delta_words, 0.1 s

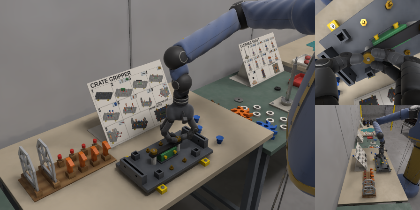R 97 828 1144, 0 100 0, -99 0 -11, 15, tips 0 -20 158, 15 17 160, -15 18 160. Base. Camera 919, 1 50 86, 100 -1 0

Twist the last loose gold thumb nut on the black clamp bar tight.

R up 1 tipaway 1 cw 3 close 15t500511495i500490494m500489493 B500500500
